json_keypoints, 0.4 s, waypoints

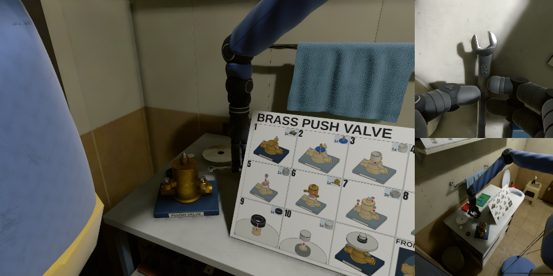R 787 -81 829, -3 -1 -100, -93 -37 3, 6, tips 0 -16 158, 15 13 160, -15 13 160. Camera 69 -281 1276, 84 36 -42, 37 -93 -4
{"arm": {"points": [789.9, -79.3, 949.4, 798.9, -75.6, 829.1, 774.3, -85.4, 829.9], "thumb": [0.0, -15.9, 158.3], "index": [15.2, 13.2, 159.7], "middle": [-15.2, 13.0, 160.2]}}

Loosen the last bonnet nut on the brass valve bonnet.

{"arm": {"points": [791.5, -77.0, 952.4, 797.2, -74.7, 832.1, 778.5, -81.7, 832.8], "thumb": [0.0, -14.0, 157.2], "index": [15.2, 11.4, 158.7], "middle": [-15.2, 10.4, 158.8]}}
